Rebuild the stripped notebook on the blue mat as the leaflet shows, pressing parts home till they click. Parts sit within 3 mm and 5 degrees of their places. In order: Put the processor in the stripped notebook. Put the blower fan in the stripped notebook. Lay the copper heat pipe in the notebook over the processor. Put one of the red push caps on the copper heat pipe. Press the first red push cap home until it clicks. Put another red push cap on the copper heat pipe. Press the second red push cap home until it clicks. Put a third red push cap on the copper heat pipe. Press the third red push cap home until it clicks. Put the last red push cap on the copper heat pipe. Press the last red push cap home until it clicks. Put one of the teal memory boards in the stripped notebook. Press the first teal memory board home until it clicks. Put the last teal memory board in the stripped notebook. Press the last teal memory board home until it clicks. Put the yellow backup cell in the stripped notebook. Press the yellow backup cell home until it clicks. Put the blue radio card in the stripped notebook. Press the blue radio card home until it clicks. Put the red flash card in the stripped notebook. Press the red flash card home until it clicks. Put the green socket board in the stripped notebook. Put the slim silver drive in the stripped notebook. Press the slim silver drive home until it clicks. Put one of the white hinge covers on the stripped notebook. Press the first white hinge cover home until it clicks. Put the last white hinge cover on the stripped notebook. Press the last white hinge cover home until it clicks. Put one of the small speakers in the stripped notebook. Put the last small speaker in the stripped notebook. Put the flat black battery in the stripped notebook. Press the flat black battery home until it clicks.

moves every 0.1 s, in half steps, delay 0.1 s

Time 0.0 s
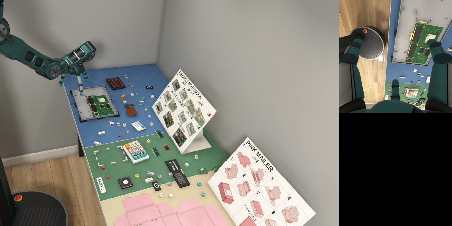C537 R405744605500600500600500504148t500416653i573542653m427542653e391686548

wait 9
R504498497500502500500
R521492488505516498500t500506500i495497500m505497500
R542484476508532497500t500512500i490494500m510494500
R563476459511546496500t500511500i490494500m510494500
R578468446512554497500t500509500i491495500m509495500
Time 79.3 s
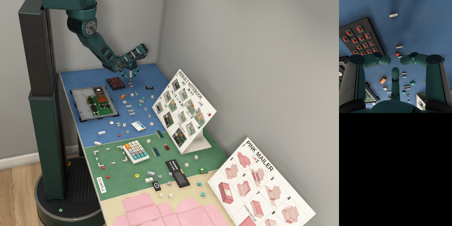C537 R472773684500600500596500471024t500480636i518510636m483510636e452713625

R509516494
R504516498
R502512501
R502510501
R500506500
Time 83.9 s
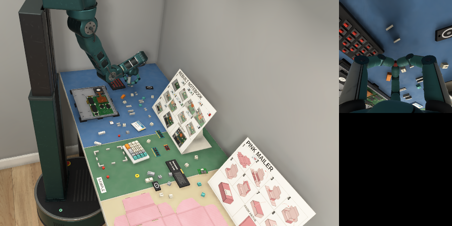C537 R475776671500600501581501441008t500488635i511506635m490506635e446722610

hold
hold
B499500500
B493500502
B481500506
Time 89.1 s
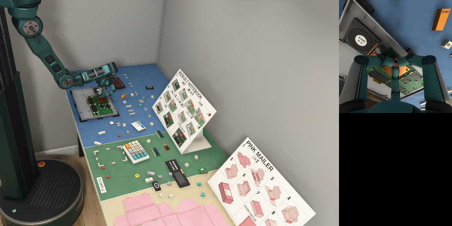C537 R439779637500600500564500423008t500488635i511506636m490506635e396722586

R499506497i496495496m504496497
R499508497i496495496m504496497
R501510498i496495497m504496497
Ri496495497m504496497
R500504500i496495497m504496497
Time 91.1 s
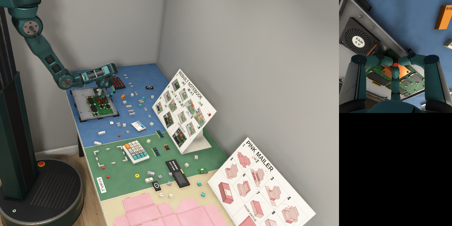C537 R439781636500600499563499423015t500484635i514508636m487507634e396723585

R500478500
R500474500t500499501
R500484500
hold
hold
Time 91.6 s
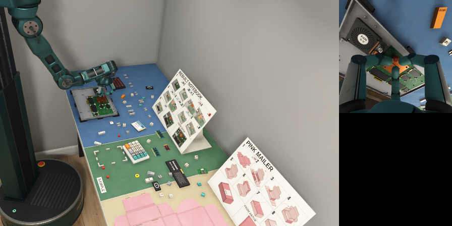C537 R439777636500600499563500423017t500483636i514508636m486508636e396723585

R500502500t500501501i499500501m501499501
R500504500t500504501i496498501m504498501
R500504500t500505500m504498500
R500504500t500505500i495497500m505497500
R500504500t500505500i495497500m505497500
R500504500t500504500i495497500m505497500
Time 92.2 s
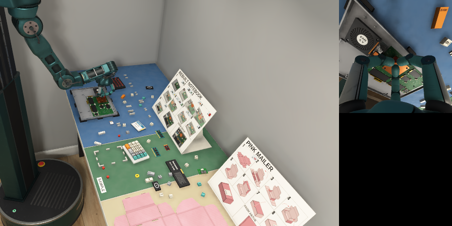C537 R439778636500600499563500422006t500489636i510506637m490506637e396723585

R500504500t500505500i495497500m505497500
R501504498t500501500i499499499m501499499
R501504498t500503498i496498497m504497497
R498508499i495497496m505497496
R498514499t500507495i491495493m509495493
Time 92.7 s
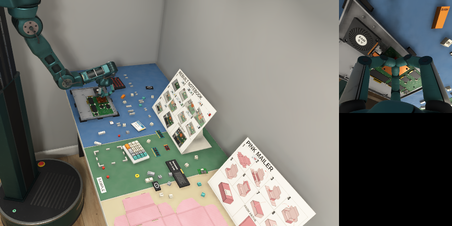C537 R439779636500600500563500422000t500492637i507504637m493504637e396723585

R498520499t500515488i481489482m520489482
R498526499t500521481i473484470m527484470
R498530499t500520482i473485470m527485470
R498532499
R498536499i474485471
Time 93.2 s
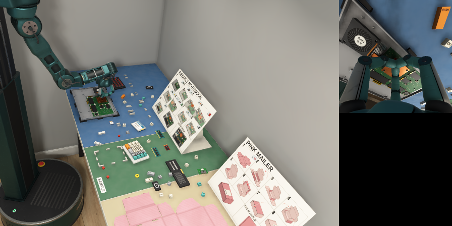C537 R439780636501600500563500422000t500494634i506504635m494503635e396722586

hold
Rt500520483
hold
hold
R499512496497502501500t500517486i476486476m524486475
R504488487497508501500t500506494i488493489m512493489
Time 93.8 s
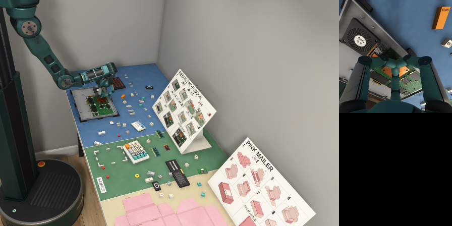C537 R439780636501600501563500422000t500494634i506504635m494503635e396722586

R518476455499520504500t500491501i505503499m495503499
R531470422502534501500t500486503i512507501m488507501
R537482398500542500500t500487503
R540492395500542500500t500493501
R543498398500542500500
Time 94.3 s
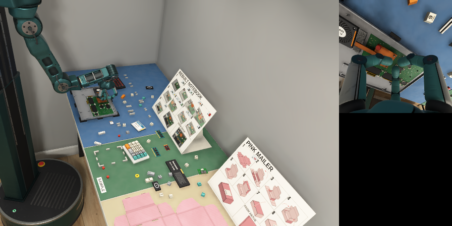C537 R445775622500600500545500410018t500482637i515508636m486508636e393725578

R544502401498542499500
R544502401498542499500
R544500396498542499500
R542500394498542499500
R542500396498542499500
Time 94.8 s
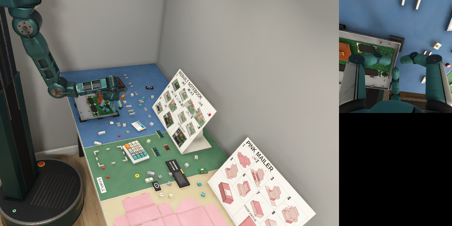C537 R456775595500600500507500400024t500480636i518510636m482510637e392726569

R543500398500542500500
R544500401500542500500
R542500402498542499500
R538502407498538499500
R530504426498530499500
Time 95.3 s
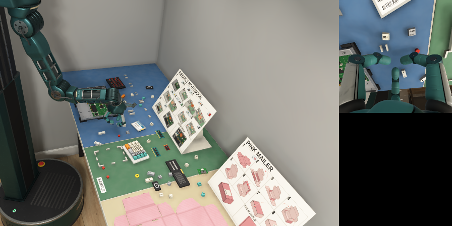C537 R467775568500600501469501405024t500480636i518510636m482510637e397724561

R522506450498522499500
R510510476
R504514493
R500514500
R499510502
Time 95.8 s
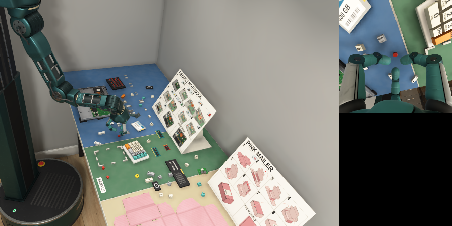C537 R472777556500600500453500411024t500480636i518510636m482510637e400723557

R499506502
R500504500
hold
hold
hold
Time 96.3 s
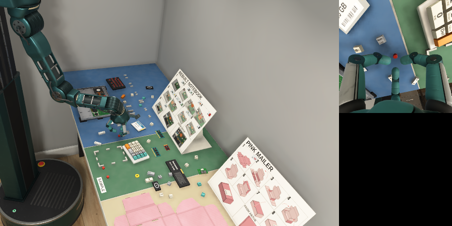C537 R472779556500600500454500411024t500480636i518510636m482510637e400723558

R500518500
R500536500500502500500
R500538500
R502530501
R502518501
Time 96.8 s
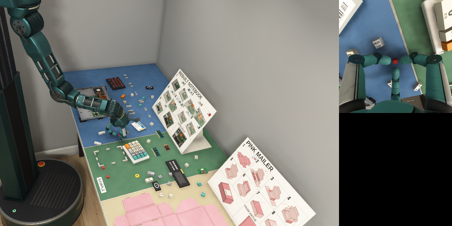C537 R472785556500600500453500412024t500480636i518510636m482510637e400723558

R499510502
hold
hold
Rt500505500i496498500m504498500
hold
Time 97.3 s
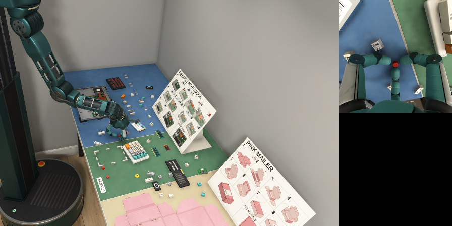C537 R472787556500600500453500412024t500480636i518510636m483510636e401723558

Rt500505500i496498500m504498500
Rt500504500i496498500m504498500
Ri496498501m504498501
Rt500503501i496498501m504498501
Rt500503501i499499501m501499501
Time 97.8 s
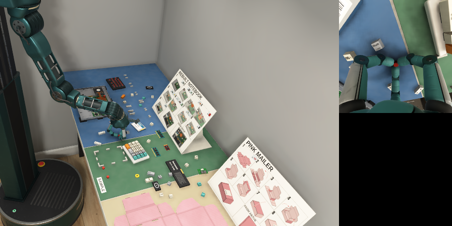C537 R472787556500600500453500412010t500487636i512507636m488507636e401723558

Rt500500499i498499498m502499498
R500504500500500500500t500502497i496497496m504497496
Rt500503496i493496494m507496494
Ri494497496m506497496
Rt500503498
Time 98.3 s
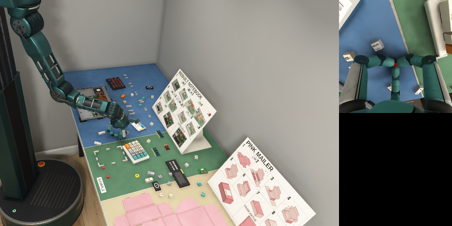C537 R472787556500600500453500412008t500488635i511506635m490506635e400723558

hold
hold
R500492500
R500484500
R500478500
R497472501500498500500
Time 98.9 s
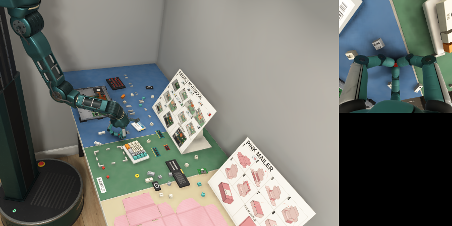C537 R472785556500600500453500412008t500488635i511506635m490506635e400723558

R493462515500490500500
R487456534500482500500
R476466562500470500500
R464482585500458500500
R458494598499454502500
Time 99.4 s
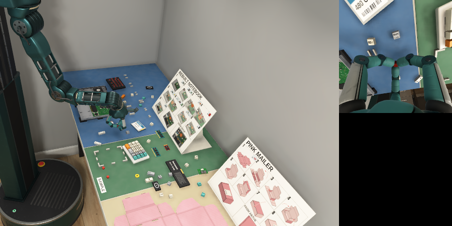C537 R468776566501600500468500405008t500488635i511506635m490506635e398724560

R458498600499454502500
R458500598502452501500
R458502598502452501500
R460502599502454501500
R460500599502454501500
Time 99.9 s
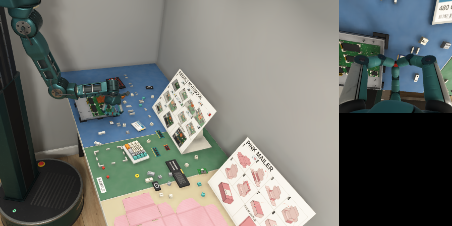C537 R457776592501600499512499401008t500488635i511506635m490506635e394726568

R460500599501454503500
R460500599499454502500
R462500593500454500500
R464500585502458501500
R472502569502468501500
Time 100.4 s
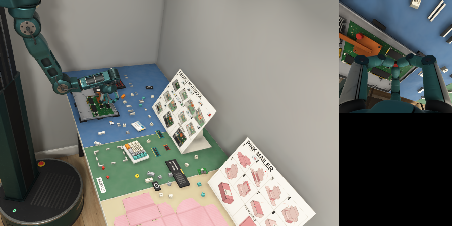C537 R447776617501600499551499414008t500488635i511506635m490506635e395725577

R478506548502478501500
R491510522502488501500
R498514506
R501514498
R501510498
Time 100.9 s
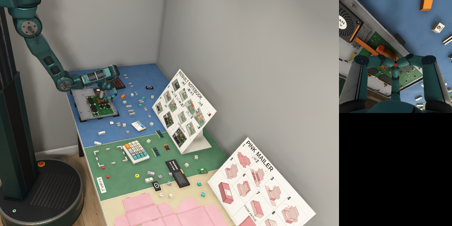C537 R443778626500600500563500423008t500488635i511506635m490506635e396723581

R500506500
R500504500
hold
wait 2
R500502500
R500506500
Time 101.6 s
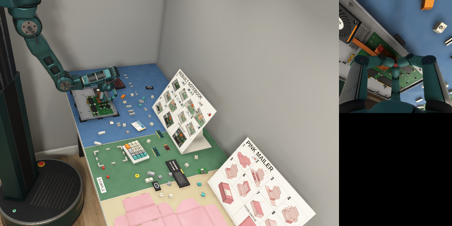C537 R443780626500600500563500422008t500488635i511506635m490506635e396723581

R500508500
R500508500
R500506500
hold
R500504500
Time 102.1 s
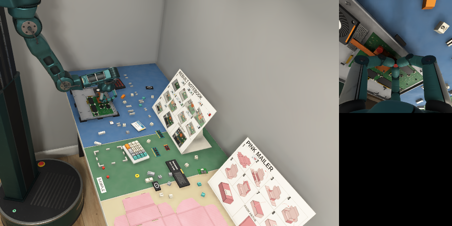C537 R443781626500600500563500422007t500488635i511506635m490506635e396723581

hold
hold
Rt500501500i498498499m503498498
Rt500500501i499500500m501500500
Rt500499500i501500500m499500500
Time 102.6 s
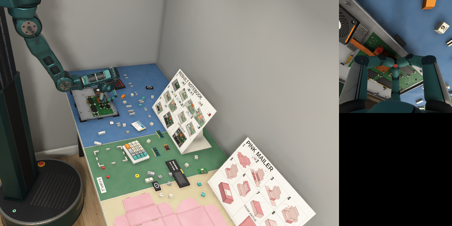C537 R443781626500600500563500422008t500488634i511506635m489506635e396723581

Rt500498500i501501500m499501500
Rt500497500i502501500m498501500
Ri502501500m498501500
hold
Rt500499500m498501500
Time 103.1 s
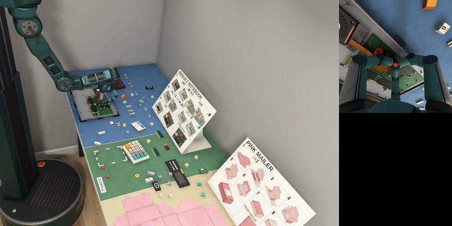C537 R443782626500600500563500422013t500485635i513507635m487507636e396723581

R500498500t500498501i501501501
R500494500m498501501
R500488500i501501501
R500478500
R500478500
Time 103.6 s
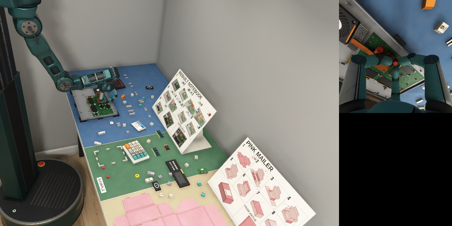C537 R443780626500600500563500422017t500483636i514508636m485509636e396723581

R500486500
hold
hold
hold
R500502500t500505500i496498500m504498500
R500504500
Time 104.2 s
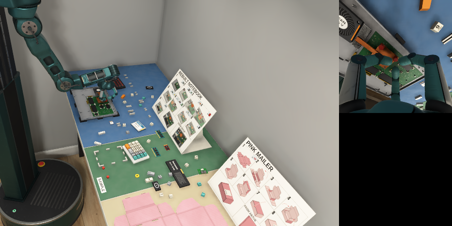C537 R443777626500600500563500422018t500483636i515508636m485509636e396723581

R500504500i496498500m504497500
R499504502t500504500i496498500m504497500
R499504502t500504500i496498500m504497500
R500504500t500504501i496498500m504497500
R500504500t500504501i496497500m505497500
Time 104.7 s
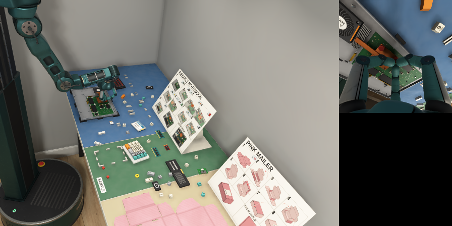C537 R443778626500600500563500422005t500490636i509505636m491505637e396723581

R500506500t500505500i496497500
Rt500503498i496498497m504498497
R501508498t500507495i491495493m509495493
R501514498t500515487i481489481m520489481
R499520497t500522480i473484469m527484469
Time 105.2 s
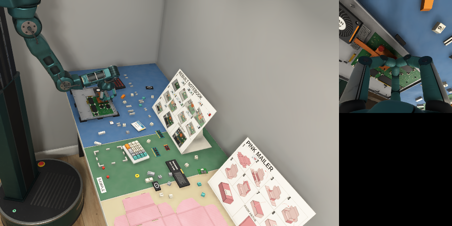C537 R443779626500600500563500422000t500492637i507504637m493504637e396723581

R498524499t500521480i473485469m527485468
R498530499t500521481i474485470m527485470
R498534499
R498536499i474485471
hold
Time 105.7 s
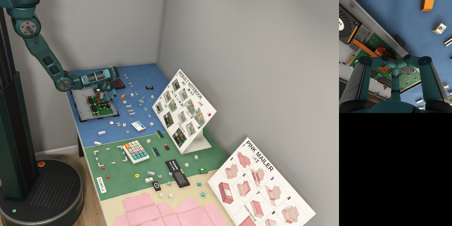C537 R443780626501600501563500422000t500494635i506504635m494503635e396723582

hold
R499510497t500520483i474485472m526485472
R501482498497498503500t500513488i481489481m519489481
R509446499500490500500t500498497i497498494m503498494
R522416497507484492500t500487501i510506500m490506500
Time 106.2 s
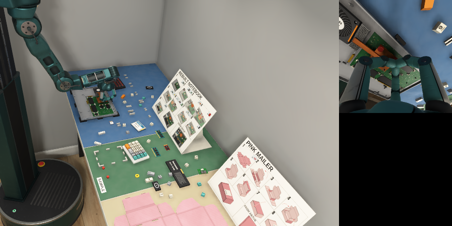C537 R443779626500600500564500423000t500494635i506503636m494503636e396724581

R548424488514480477500t500486502i512507501m488507501
R578450481519476466500i510506503
R594478467513472460500
R597494453503468457500t500499500
R590500441494464454500
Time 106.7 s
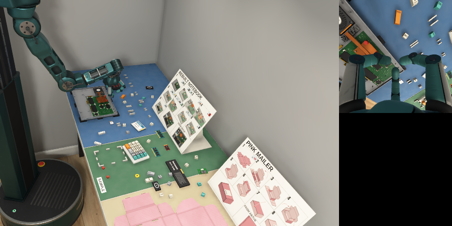C537 R459763622521597513577492436023t500480637i517510636m483510636e401722580

R583500430485458453500
R574498421477452455500
R565498414468448456500
R554500410457444463500
R543500405450440472500
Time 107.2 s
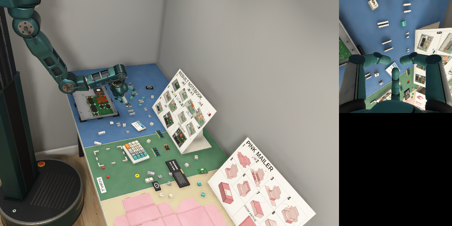C537 R481763603553584515584452474024t500480637i517510636m482510636e404721575

R528498400445438480500
R513500395442438490500
R496500394442440503500
R482500393445442514500
R468500395451448522500
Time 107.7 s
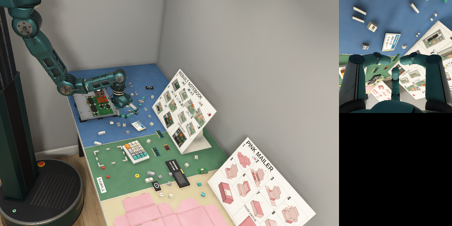C537 R488763576557582508571446546024t500480637i517510636m482510636e403722571

R458502401455454528500
R448500406462460532500
R440500412471464537500
R431502415481466540500
R425502419489468543500
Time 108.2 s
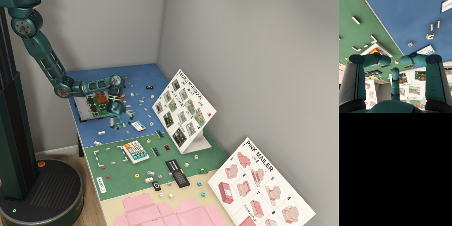C537 R475763550533594497551485585024t500480637i517510636m482510636e402723566

R423502427499470542500
R426504428506466540500
R457506417504452527500
R492508401501436511500
R511518392497428501500
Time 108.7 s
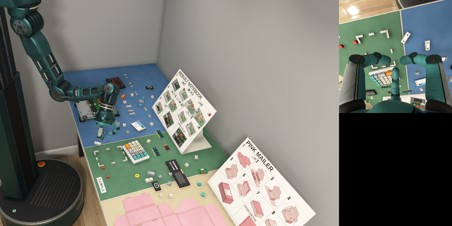C537 R457764529501600501522499598024t500480637i517510636m482510636e398724560

R515528394498428499500
R515540406499432497500
R514544418499440497500
R510538436499452497500
R508528454499464497500
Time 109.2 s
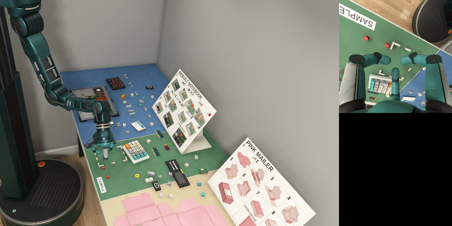C537 R460772503499600501462499592024t500480637i517510636m482510636e396723551

R507522477499480497500
R504518493
R502514501
R499510502
R499508502
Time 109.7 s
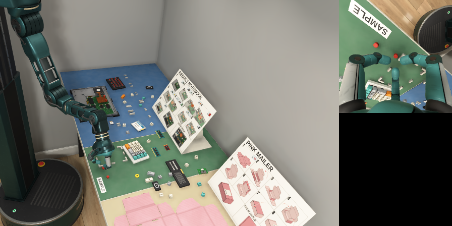C537 R461778496500600500447500585024t500480637i517510636m482510636e396722548

hold
R500502500
hold
hold
hold
R502514501
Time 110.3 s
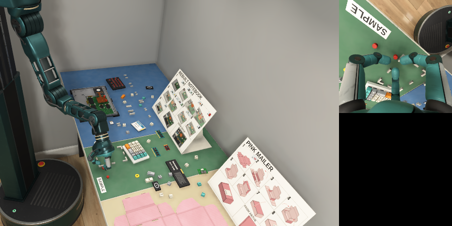C537 R461779497500600500447500585024t500480637i517510636m482510636e396723548

R501530503
R501532503
R500524500
R500514500
R500508500
